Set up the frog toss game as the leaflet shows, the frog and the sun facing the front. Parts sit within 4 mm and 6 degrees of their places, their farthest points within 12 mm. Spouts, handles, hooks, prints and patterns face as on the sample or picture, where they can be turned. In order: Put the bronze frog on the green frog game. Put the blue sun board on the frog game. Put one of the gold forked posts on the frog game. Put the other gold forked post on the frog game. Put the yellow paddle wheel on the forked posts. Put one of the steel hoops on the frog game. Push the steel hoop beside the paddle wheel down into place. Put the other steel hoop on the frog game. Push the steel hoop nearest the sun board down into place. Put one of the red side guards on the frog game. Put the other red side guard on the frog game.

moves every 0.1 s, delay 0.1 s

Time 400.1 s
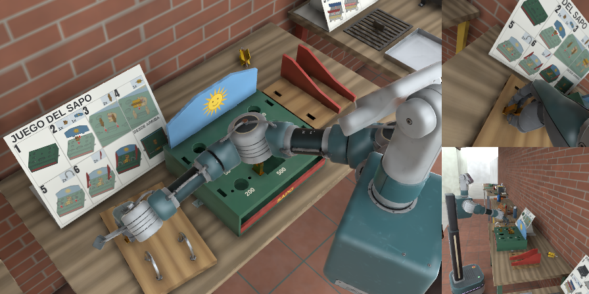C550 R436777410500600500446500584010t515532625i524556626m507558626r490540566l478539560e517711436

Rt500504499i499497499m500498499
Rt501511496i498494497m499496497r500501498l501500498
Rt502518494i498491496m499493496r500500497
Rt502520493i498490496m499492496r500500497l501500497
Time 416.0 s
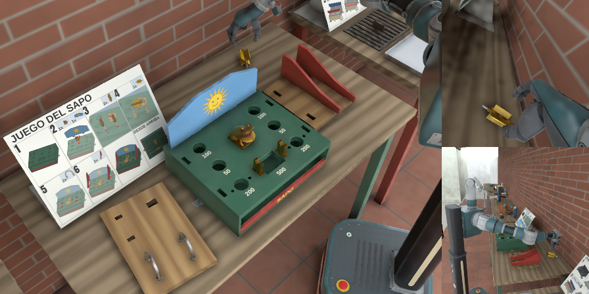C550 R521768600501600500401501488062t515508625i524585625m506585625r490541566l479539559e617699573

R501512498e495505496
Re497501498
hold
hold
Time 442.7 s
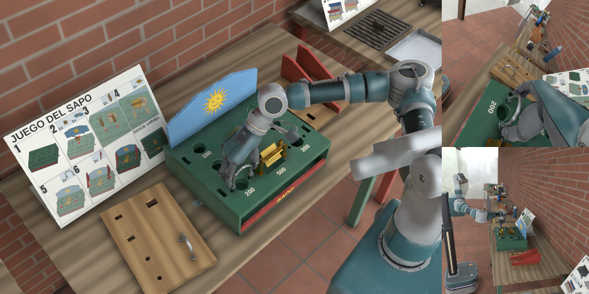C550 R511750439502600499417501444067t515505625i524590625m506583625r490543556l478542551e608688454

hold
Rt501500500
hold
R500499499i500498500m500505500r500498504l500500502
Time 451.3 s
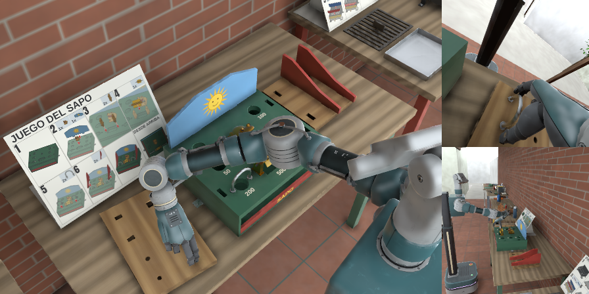C550 R474776402500600501545501411088t515496625i524598626m507598626r490540566l478539559e536706428

hold
Rt500501500i500498500m500498500
Rt500507500i500492500m500492500
Rt500510500i500489500m500489500
Rt500509500i500489500m500488500
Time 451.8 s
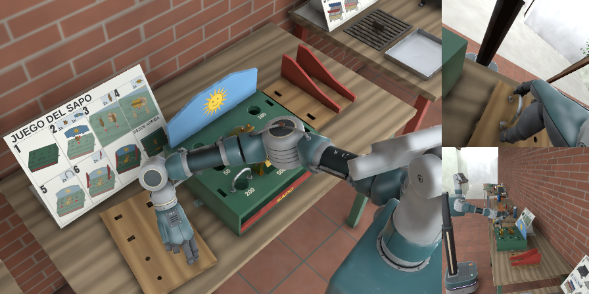C550 R474776402500600501545501411073t516502625i524591626m507591626r490540566l478539559e536706428

Rt499509500i500491500m500495500
Rt499497500i500501500m500495500
Rt500501500i499499500m500499500
Rt501505500i499496500m500497499r500500498l501500499
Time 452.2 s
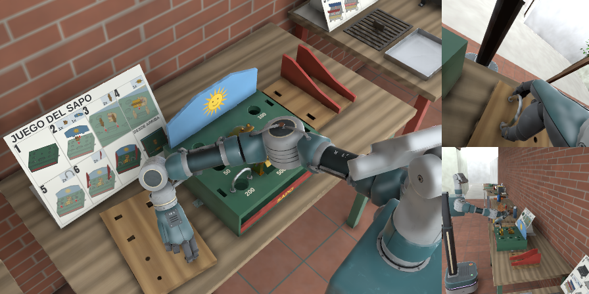C550 R474776402500600501545501411067t515504625i524589625m507583626r490540566l478539559e536706428

Rt501511500i499493500m500496499r500500497l501500497
Rr500500497
Rt500510500i500492500m500497500r500500497l501500497
Ri500491500m500497500r500500497
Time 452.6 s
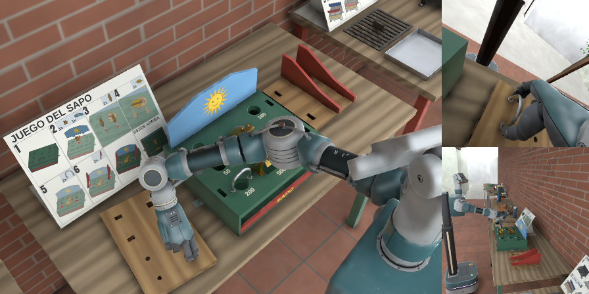C550 R473776402500600501545501411062t515507625i524589625m506579625r490540562l479539556e536706428

R501498498r500500497l500500498
R501492498t501510500i499490500r500500497l500500498
R500484499
R500475499r500501497l500501498
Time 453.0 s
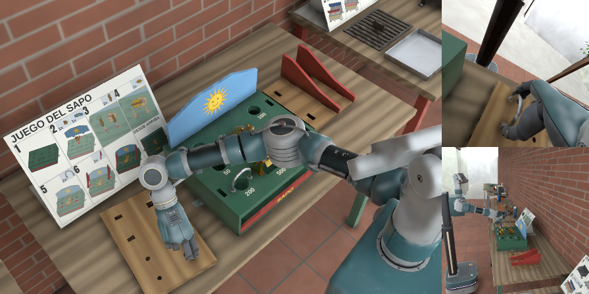C550 R474773402500600501545501411061t514507625i524589625m506577625r490540559l479539553e536705429

R500467498e500482506
R501456498e500476508
R501448499t502511500r499501499l500501499e501475508
R503446501500501500500e504476509
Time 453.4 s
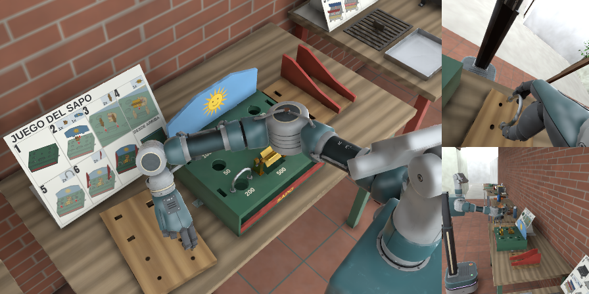C550 R473755402500600501545501411061t514507625i524589625m506577625r490541557l478541552e537695433

R507447505500503500500e509474512
R515451513500507499500r500502499l500501499
R523458521500512499500
R531471528500516500500
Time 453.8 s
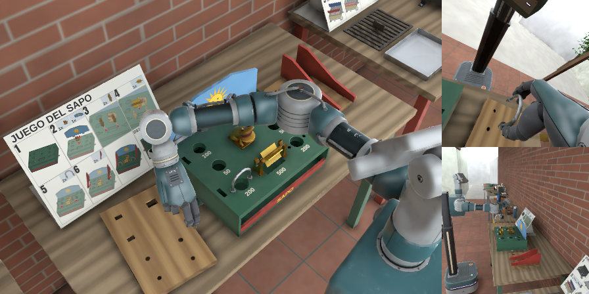C550 R479734407500600501535501406061t515507625i524589625m506577625r490543556l478542551e546686441

R536483532500518500500e550492529
R537491534500519500500e551495525
R536496533500519499500e552500520
R536498533500519499500e553499516
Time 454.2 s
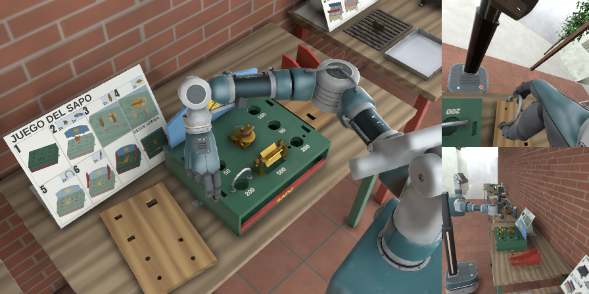C550 R495729422500600501507501400061t515507625i524589625m506577625r490543556l478542551e569683452

R537498533500519500500
R537497534500519500500
R536497534500518500500
R536498534500518499500e548498501
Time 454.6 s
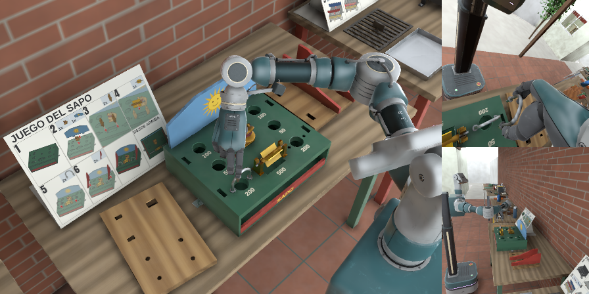C550 R512728437501600501479501402061t515507625i524589625m506577625r490543556l478542551e592684456

R536497533501519499500e547496498
R537497533501519500500e547498495
R537497533500519500500e544499493
R536497534500519500500
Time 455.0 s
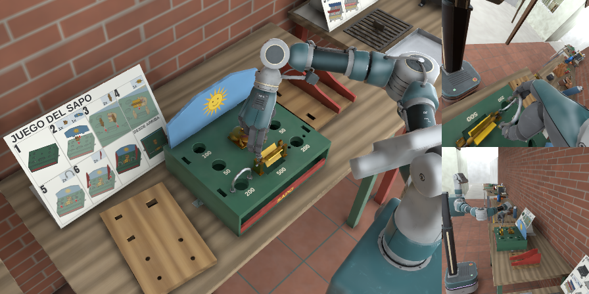C550 R528727452501600501452501412061t515507625i524589625m506577625r490543556l478542551e613682454

R536497534501519500500
R537499533501519500500t503511500i498490500
R536503532500518500500
R533514531500517499500
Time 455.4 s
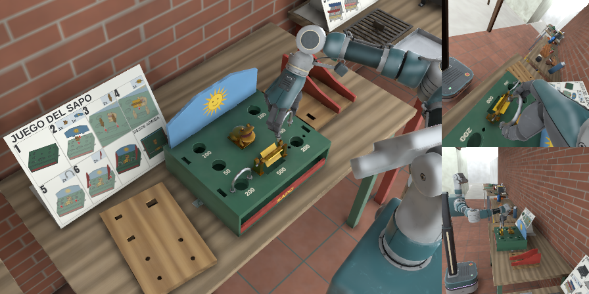C550 R544727467501600501429501430061t516507625i523589625m506577625r490543556l478542551e628683448

R529526527500515499500
R519535517501510500500t500511499
R509537508501505500500
R503530502
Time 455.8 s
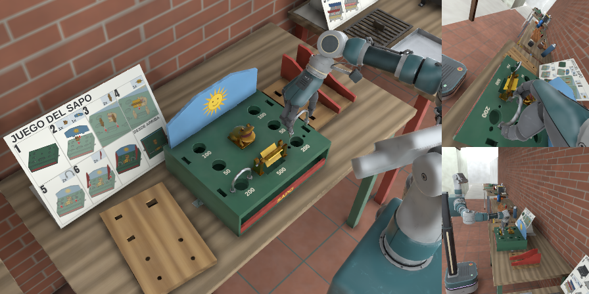C550 R553741476502600501419502442061t516507625i523589625m506577625r490543556l478542551e634685445

R500519499
R500509498
hold
hold
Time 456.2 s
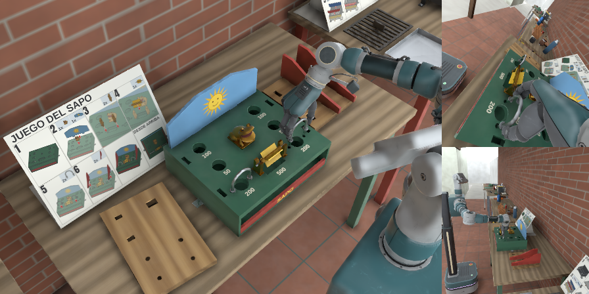C550 R553747476502600501419502442061t515507624i523589625m506577625r490543556l478542551e634686446

hold
R500499498
R500500497499500500500
R500502497
R500504498
R500504499
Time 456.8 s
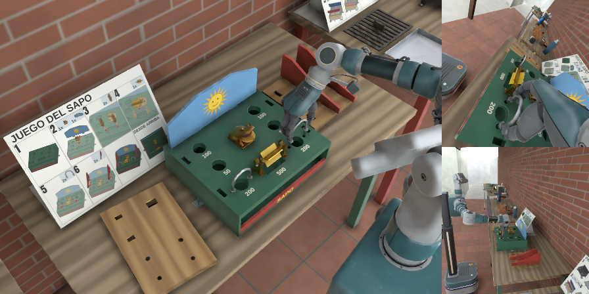C550 R553748476502600500419502442061t515507624i523589625m506577625r490543556l478542551e634686446

R500504499t500510500i500490500
R500504498
R500504498
R500504499
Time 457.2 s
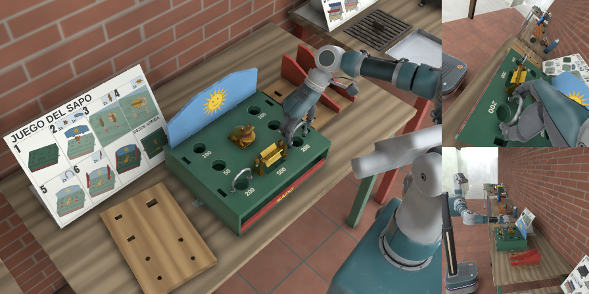C550 R553750476502600500419502442061t514507624i524589625m506577625r490543556l478542551e634686446

R500504499
R500499499
hold
hold
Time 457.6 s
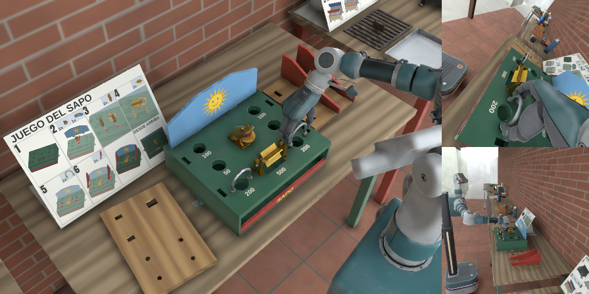C550 R553751476502600500419502442061t514507624i524589625m506577625r490543556l478542551e633687446

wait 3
Rt501509500i499491500
R500499498t501504500i500496500
Rt500499500i500501500
Rt500499500m500501500
Rt500498500i500501500m500502500
Rt500498500i500502500m500503500
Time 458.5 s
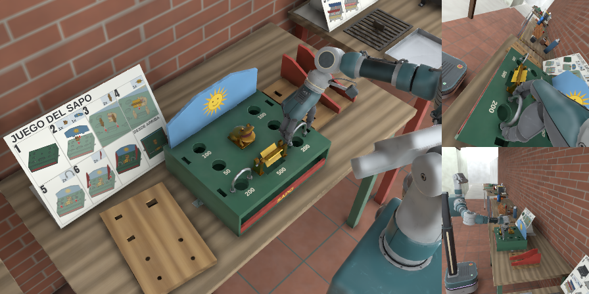C550 R553751476502600500419502442064t514505624i524591625m506578625r490543556l478542551e634687446

hold
R500498498i500501500m500503500r500499501l500499501
R500497498t501501500i500498500m500508500r500499502
R501494499i500497500r500498506l501498505
